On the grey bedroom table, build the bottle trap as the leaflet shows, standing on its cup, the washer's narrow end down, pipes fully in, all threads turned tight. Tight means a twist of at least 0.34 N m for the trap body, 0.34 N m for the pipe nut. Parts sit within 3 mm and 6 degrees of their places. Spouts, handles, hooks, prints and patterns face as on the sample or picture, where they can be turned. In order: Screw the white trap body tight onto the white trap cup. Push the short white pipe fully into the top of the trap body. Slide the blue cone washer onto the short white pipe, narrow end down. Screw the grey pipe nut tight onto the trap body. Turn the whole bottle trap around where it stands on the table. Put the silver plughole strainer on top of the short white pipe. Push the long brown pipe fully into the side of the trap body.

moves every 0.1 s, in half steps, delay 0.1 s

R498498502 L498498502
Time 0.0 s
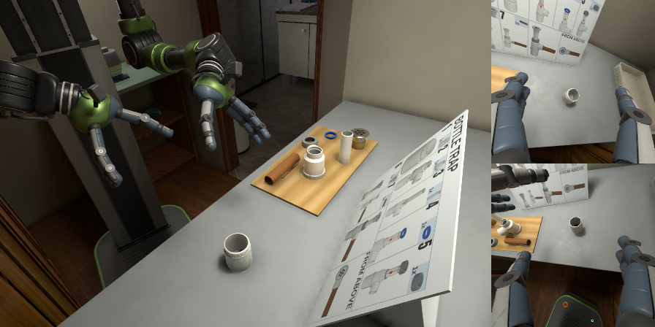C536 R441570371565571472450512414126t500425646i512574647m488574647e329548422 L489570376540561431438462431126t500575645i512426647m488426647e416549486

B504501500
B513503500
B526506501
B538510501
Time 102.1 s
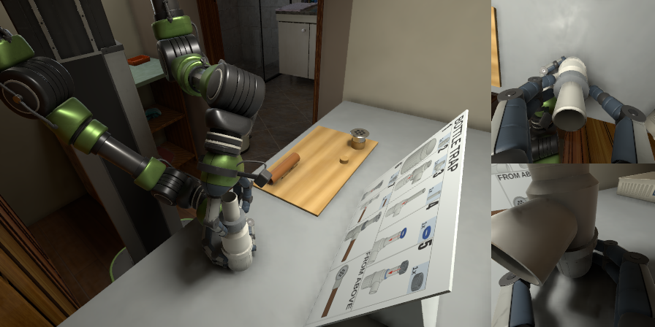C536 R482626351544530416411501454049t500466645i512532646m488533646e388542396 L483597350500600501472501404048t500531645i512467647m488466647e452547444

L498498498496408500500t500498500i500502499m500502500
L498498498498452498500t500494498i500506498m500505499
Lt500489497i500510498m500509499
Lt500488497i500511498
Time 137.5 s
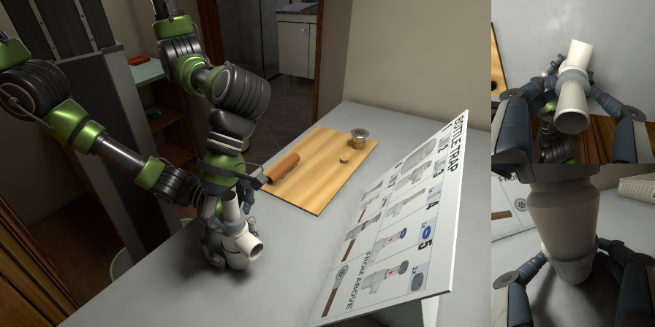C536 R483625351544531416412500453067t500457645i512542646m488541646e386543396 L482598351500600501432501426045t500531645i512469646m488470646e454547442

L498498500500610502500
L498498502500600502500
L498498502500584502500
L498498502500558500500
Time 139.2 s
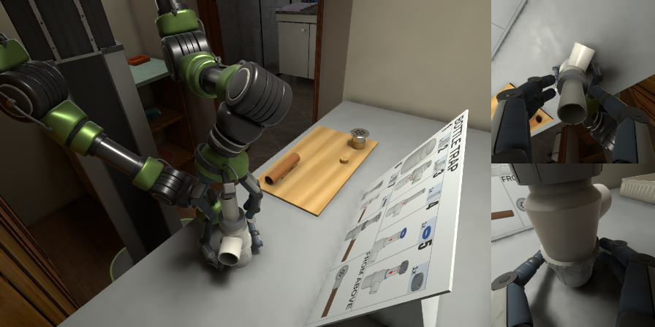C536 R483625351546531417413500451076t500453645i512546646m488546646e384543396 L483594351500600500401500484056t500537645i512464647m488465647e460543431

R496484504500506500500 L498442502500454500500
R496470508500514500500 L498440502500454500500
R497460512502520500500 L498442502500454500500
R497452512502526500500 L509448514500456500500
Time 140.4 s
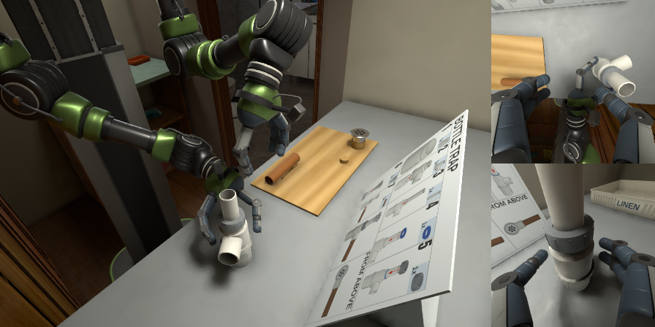C536 R482611353519534408402500480077t500452645i512546646m488547646e383544400 L502579371499600499434499425068t500543645i512458647m488457647e457547446

L589522597502484498500
L591522597502484498500
L591524597500482500500
L591524595500482500500
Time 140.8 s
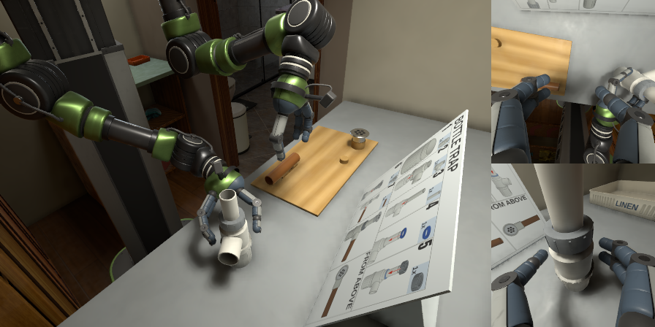C536 R482611353518534408402500481077t500452645i512546646m488547646e383544400 L518583388500600500441499419068t500543645i512458647m488457647e459547450

L589526595502482500500
L589528595502484498500
L589528595502484498500
L589530595502484498500
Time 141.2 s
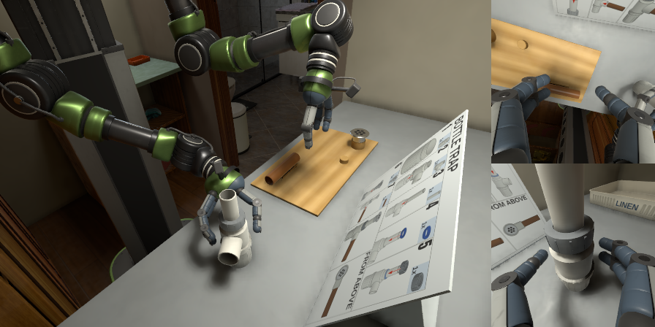C536 R482611353518534408402500481077t500452645i512546646m488547646e383544400 L534588404499600499450499413068t500543645i512458647m488457647e464546452

L589528595500482498500
L587530594500482498500
L587530594500484498500
L589532595502484498500
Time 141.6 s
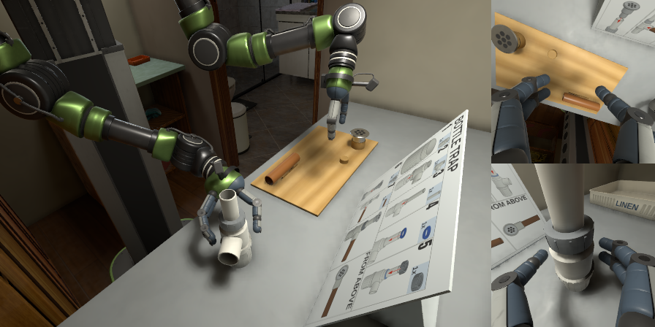C536 R482611353518534408402500481077t500452645i512546646m488547646e383544400 L550593421499600499459499409068t500543645i512458647m488457647e473544454

L589534595502484498500
L587536593502484498500
L582540588500484498500
L568544574500486498500
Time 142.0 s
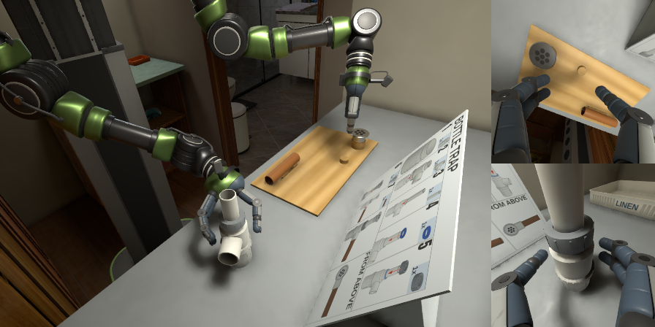C536 R482611353518534408402500481077t500452645i512546646m488547646e383544400 L566600437499600500468500405068t500543645i512458647m488457647e486539458

L551548557500490500500
L528544533502494500500
L511536517
L500522504
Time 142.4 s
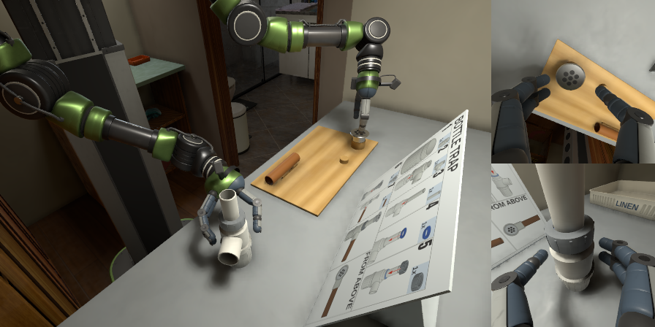C536 R482611353518534408402500481077t500452645i512546646m488547646e383544400 L577608448499600499475499403068t500543645i512458647m488457647e497533462

L496508502500500498500
L496500500
hold
hold
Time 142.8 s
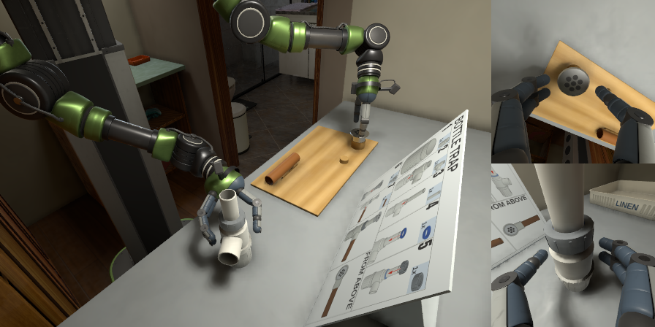C536 R482611353518534408402500481077t500452645i512546646m488547646e383544400 L577611449500600500475500403068t500543645i512458647m488457647e498532462

L496508498
L496518498
L494532498
L494538498500500498500t500495501i500504500m500504500
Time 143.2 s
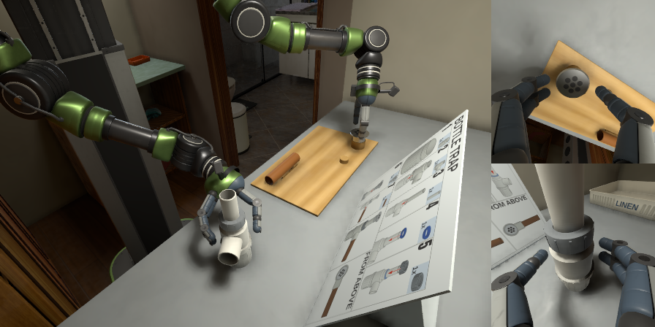C536 R482611353518534408402500481077t500452645i512546646m488547646e383544400 L577613448500600500475500403068t500543645i512458647m488457647e498532462

L496538500i500505500m500505500
L496530500t500495500i500505500
L498518500t500495500i500505500m500505500
L496508500t500495500i500505500m500505500
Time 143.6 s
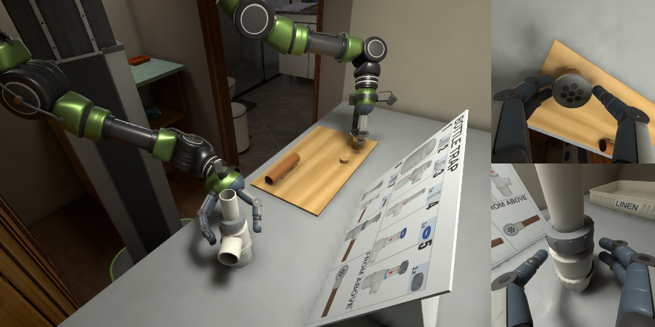C536 R482611353518534408402500481077t500452645i512546646m488547646e383544400 L577620448500600500475500403059t500538646i512462647m488462647e501530462

Lt500495500i500505500m500505500
Lt500495500i500505500m500505500
Lt500495500i500505500m500505500
Lt500495500i500505500m500505500
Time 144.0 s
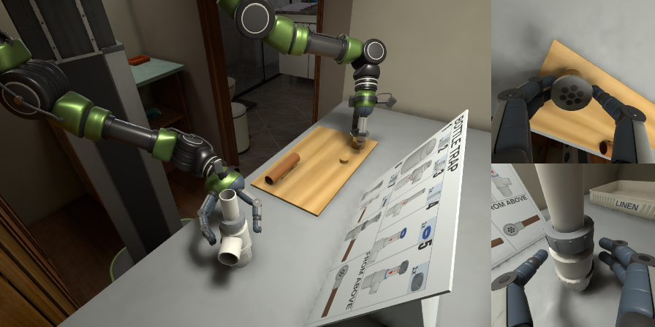C536 R482611353518534408402500481077t500452645i512546646m488547646e383544400 L577621448500600500475500403048t500532646i512467647m488467647e501530462

Lt500495500i500505500m500505500
Lt500495500i500505500m500505500
Lt500495500i500505500m500505500
Lt500495500i500505500m500505500
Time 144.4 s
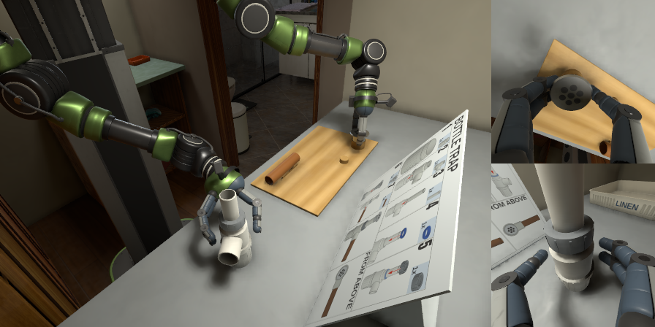C536 R482611353518534408402500481077t500452645i512546646m488547646e383544400 L577621448500600500475500403037t500526646i512473647m488473647e501530462

Lt500499500i500502500m500505500
Lt500499500m500501500
Lt500495498i500504499m500504499
L498496500t500490497i500507498m500506498
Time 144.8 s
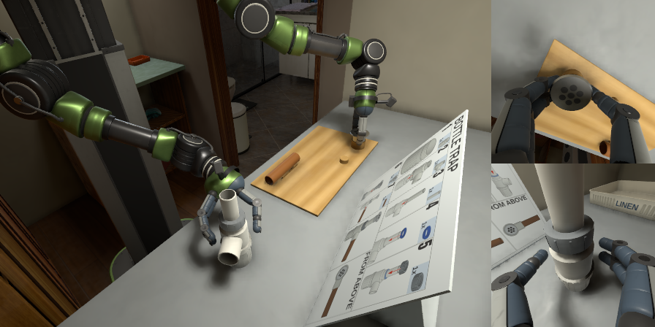C536 R482611353518534408402500481077t500452645i512546646m488547646e383544400 L577621448500600500475500403034t500525646i512474647m488475647e501530462

R496498504 L498486500
R496498506t500505500i500495500m500495500 L498474500i500507498m500507498
R496498506500496500500t500506500 L496458500i500508498
R496498504i500494500m500495500 L490448496
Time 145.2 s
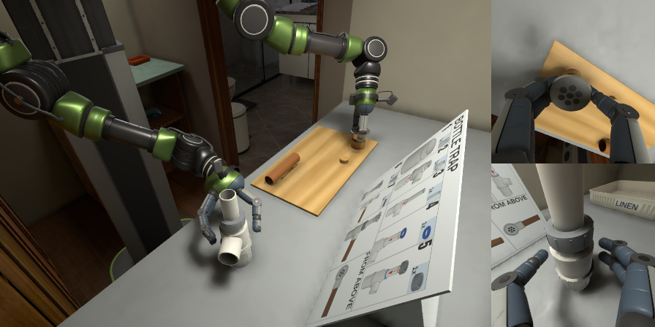C536 R482611353518534408402500481073t500454645i512545646m488545646e383544400 L577618448500600500475500403030t500523645i512475647m488476647e500530462

R496498502500496500500t500506500i500495500m500495500 L475442481t500492498m500508498
Rt500505500i500495500m500495500 L458442462500502500500t500491498i500509498
Rt500505500i500495500m500495500 L437446441500504500500t500489497i500510497m500509497
Rt500505500i500495500m500495500 L424448426500506500500
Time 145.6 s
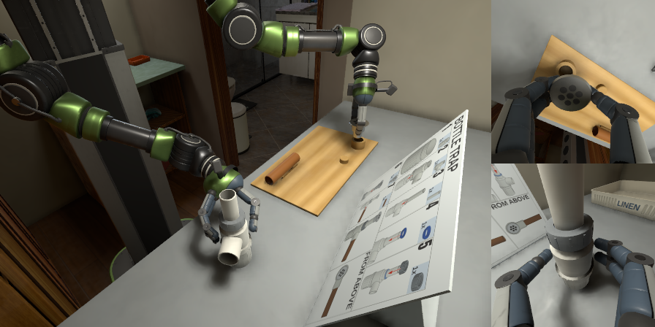C536 R482611354520534408402500479059t500462645i512538646m488539646e381544400 L571608442501600500475500403030t500522645i512475647m488476647e490537460

Rt500505500i500495500m500495500 L416448418500506500500m500510497
Rt500501500i500495500m500495500 L414448414500506500500
Rt500499500i500500501m500495500 L412448413498506502500
Rt500506500i500496500 L412450413498508502500
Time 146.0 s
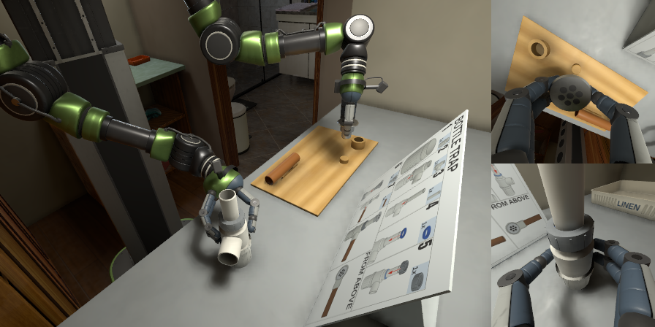C536 R482611354520534408402500479054t500464645i512535646m488535646e381544400 L559600430501600501471501404030t500522645i512475646m488476646e479542457

Rt500521496i500487498m500487498 L412452415
Rt500533490i500477494m500478495 L412454413500508500500
Rt500534487i500474492m500475493 L410456413500506500500
R496500500t500533487i500472492m500472492 L410456413500508500500
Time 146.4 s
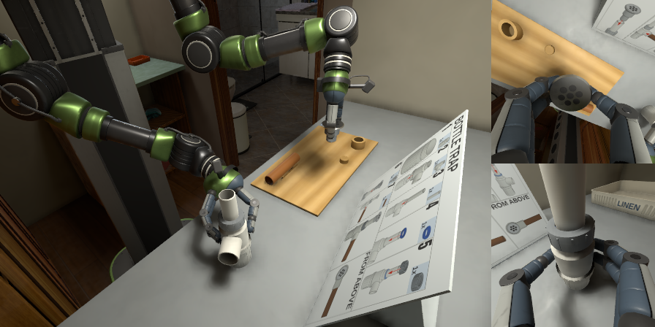C536 R482611354520534408402500479050t500467645i512534647m488534647e382544400 L544592415501600500467500405030t500522645i512475646m488476646e468546454

Rt500532488i500471492 L410456413
Rm500471492 L410458411498506502500
L410462411498506502500
L410462411498508500500
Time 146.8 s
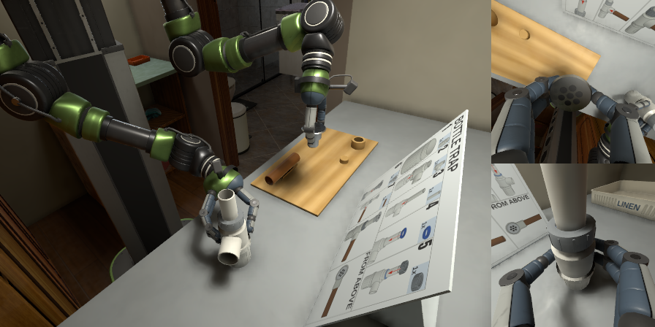C536 R482611354520534408402500479049t500468644i512534647m488534646e382544400 L527584397500600500464500407030t500522645i512475646m488476646e458548453

L410464411500508500500
L408466411500508500500
L408468409498506502500
L408470409498506500500
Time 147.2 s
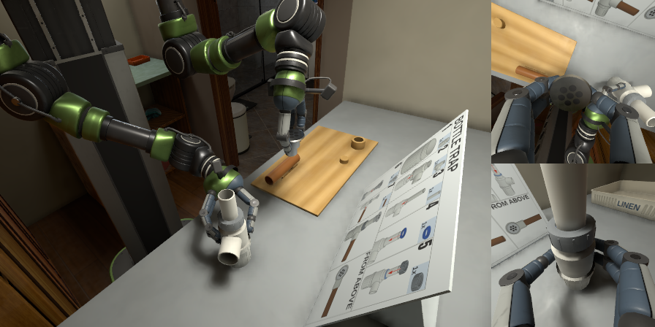C536 R482611354520534408402500479049t500468644i512534647m488534646e382544400 L514579384501600501460501408030t500522645i512475646m488476646e456548452

L408470409498506500500
L408472409498508500500
L408474409498508502500
L408474411500508502500
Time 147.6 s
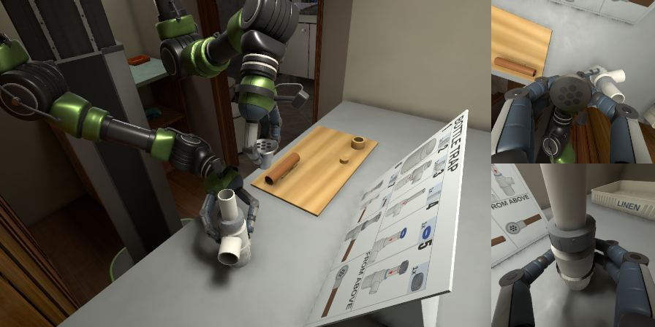C536 R482611354520534408402500479049t500468644i512534647m488534646e382544400 L498575368501600500456500410030t500522645i512475646m488476646e454548448

L416478420500506500500
L427484430
L448498451498504500500
L467506470
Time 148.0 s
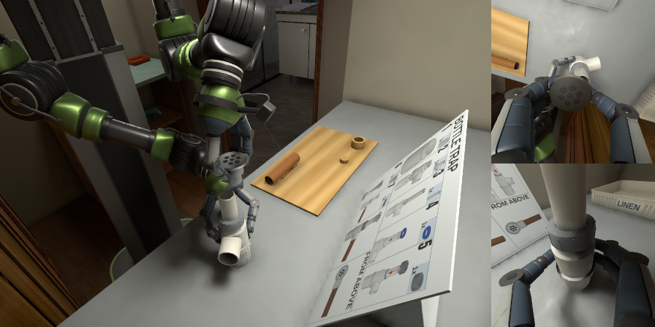C536 R482611354520534408402500479049t500468644i512534647m488534646e382544400 L485572354501600500453501412030t500522645i512475646m488476646e455547442

hold
hold
L498500500
hold
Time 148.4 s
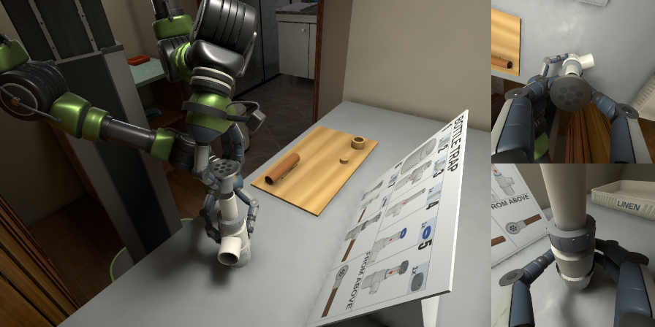C536 R482611354520534408402500479049t500468644i512534647m488535646e382544400 L482573352501600500452500412030t500522645i512475646m488476646e454546440

hold
hold
L496500502502498498500
L496504502504496498500
L494510500508496496500
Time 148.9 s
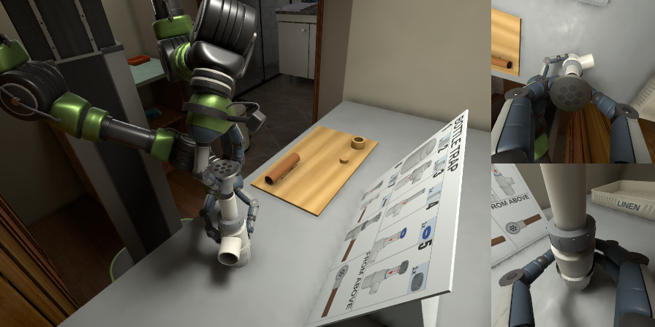C536 R482611354520534408402500479049t500468644i512534647m488535646e382544400 L482573352501600500453501412030t500522645i512475646m488476646e454546440

L494514500508496496500
L494520500
L496524502502498498500
R498500502 L496528502
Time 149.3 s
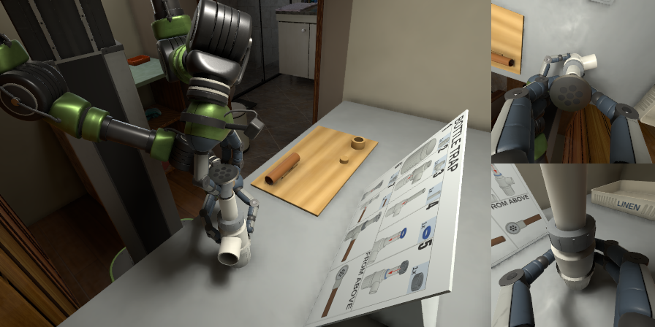C536 R482611354520534408402500479049t500468644i512534647m488535646e382544400 L481576351503600504455505411030t500522645i512475646m488476646e454546439

L498530502
L498526500
L498520502
hold
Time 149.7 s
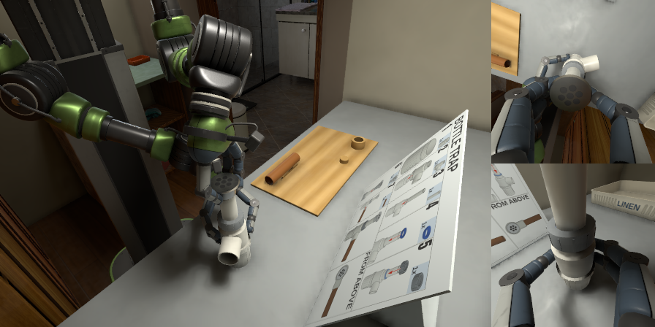C536 R482611354520534408402500479049t500468644i512534647m488535646e382544400 L481581351503600504455505411030t500522645i512475646m488476646e453546441

hold
hold
L498502500500498500500t500495499i500505499m500505499
L498502500500496500500t500499500i500501500m500501500
Lt500502500i500499500m500498500
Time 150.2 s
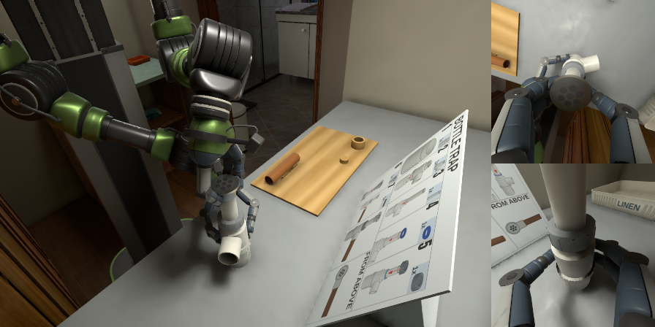C536 R482611354520534408402500479049t500468644i512534647m488535646e382544400 L481582352503600504455505411030t500522645i512475646m488476646e453547441

Lt500503500i500497500m500497500
L498500502500498500500t500504500i500496500m500496500
Lt500509500i500492500m500492500
Lt500515500i500487500m500487500
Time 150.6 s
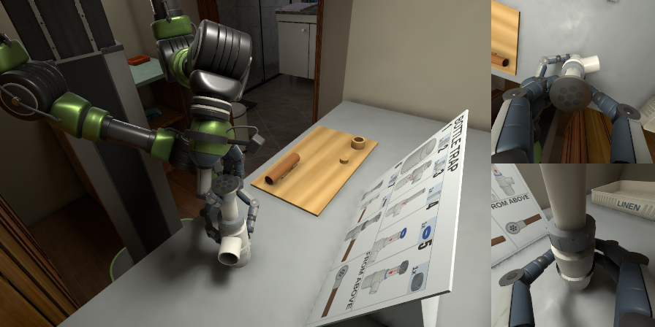C536 R482611354520534408402500479049t500468644i512534647m488535646e382544400 L481582352503600504457505410036t500525645i512472647m488473647e453547441

Li500489500
Lt500509500i500493500
hold
L498488500
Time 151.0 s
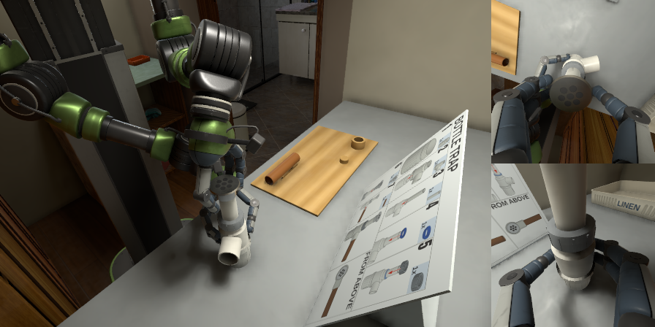C536 R482611354520534408402500479049t500468644i512534647m488535646e382544400 L481582352503600504457505410061t500539645i512461647m488461647e453547441

L496476500
L496452498
L496436500
L502432506500496500500
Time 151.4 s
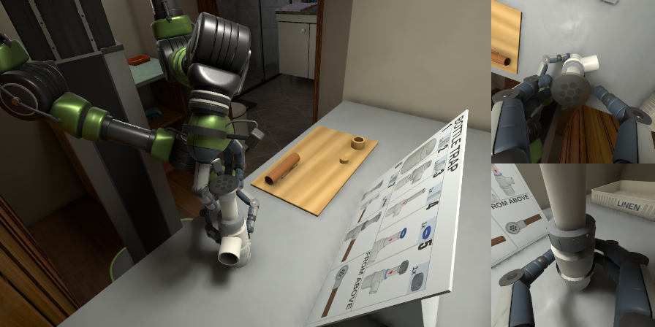C536 R482611354520534408402500479049t500468644i512534647m488535646e382544400 L481579351503600504457505410063t500541645i512460647m488460647e453546440

L507444518502490500500
L518466541502478500500
L527488561504468500500
L538512580504458500500
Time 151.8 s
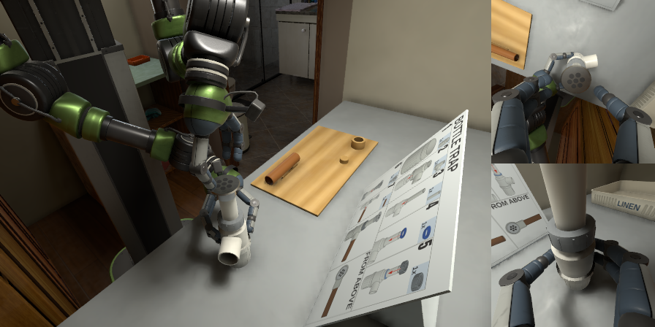C536 R482611354520534408402500479049t500468644i512534647m488535646e382544400 L483569354502600505462505408063t500541645i512460647m488460647e454546439

L544526590504452500500t500496500i500504500m500504500
L547538596504450500500t500495500i500505500m500505500
L547544598504450500500i500505500
L547550596504450500500t500499500i500501500m500501500
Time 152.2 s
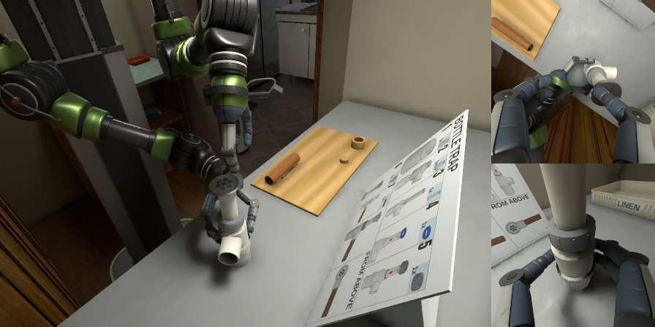C536 R482611354520534408402500479049t500468644i512534647m488535646e382544400 L490572368500600507488507401058t500538645i512463647m488463647e450548450

L547554596504450500500t500496500i500503500m500503500
L547558596504450500500t500498500
L547562596504450500500t500496500i500504500m500504500
L547566596504450500500t500500501i500501500m500501500
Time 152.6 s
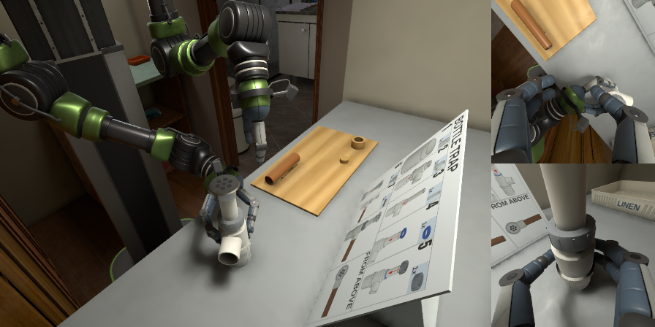C536 R482611354520534408402500479049t500468644i512534647m488535646e382544400 L498581385496600509517509402052t500535645i512466647m488466647e444549461

L547570596504450498500t500500501
L545572596504450498500t500501500
L545576594504452498500
L543578592504454500500
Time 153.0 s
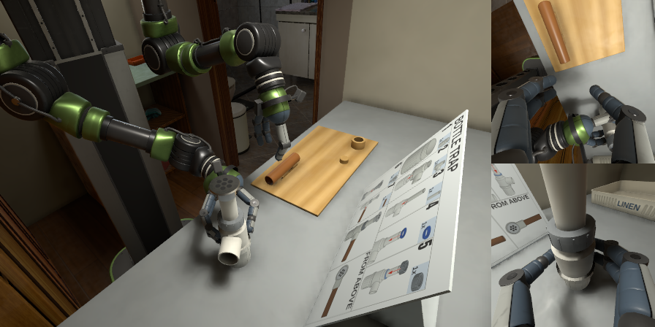C536 R482611354520534408402500479049t500468644i512534647m488535646e382544400 L507594402493599509546511412050t500534646i512467647m488467647e436548467

L542580588504456500500
L534578576504462500500
L525572563504468498500
L514558541504480498500
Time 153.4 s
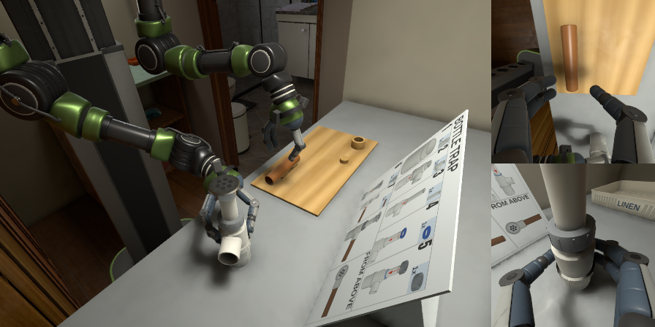C536 R482611354520534408402500479049t500468644i512534647m488535646e382544400 L514607417490599509567513427050t500534645i512467647m488467647e433548467

L505540524502488498500
L501522510
L498508504
hold
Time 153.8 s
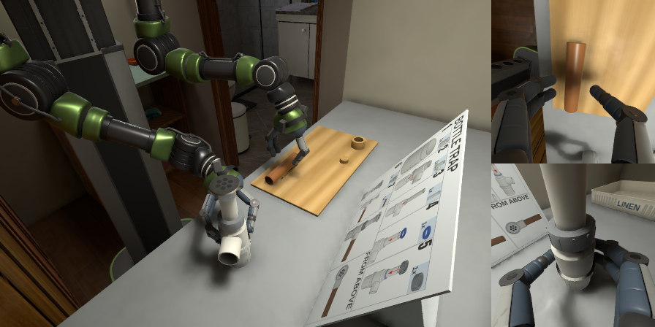C536 R482611354520534408402500479049t500468644i512534647m488535646e382544400 L517616423489599509574514435050t500534645i512467647m488467647e432548466

hold
hold
L496508500
L496518502
Rt500531489i500471491m500471491 L494532502
